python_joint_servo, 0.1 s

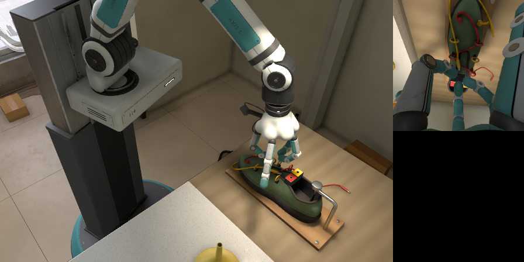R joints -6 20 113 -7 39 -15, 579 42 145, 16 -6 -99, 88 45 11, 17, tips 0 -16 132, 113 -36 129, 9 13 133, -10 13 133, -112 -36 130. Torso joints 736. Base. Camera 730 -590 825, -39 61 -69, 84 54 0
arm.servo_j([-0.113, 0.353, 1.968, -0.117, 0.672, -0.266])
arm.gripper.move(0.017)
arm.move_thumb(0.000, -0.016, 0.132)
arm.move_index(0.113, -0.036, 0.129)
arm.move_middle(0.009, 0.013, 0.133)
arm.move_ring(-0.010, 0.013, 0.133)
arm.move_little(-0.112, -0.036, 0.130)
torso.move(0.736)
base.move(0.000, 0.000, 0.000)

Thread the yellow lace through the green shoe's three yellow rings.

arm.servo_j([-0.112, 0.354, 1.981, -0.120, 0.641, -0.519])
arm.move_thumb(0.000, -0.016, 0.133)
arm.move_middle(0.009, 0.012, 0.133)
arm.move_ring(-0.009, 0.014, 0.133)
arm.move_little(-0.114, -0.037, 0.128)
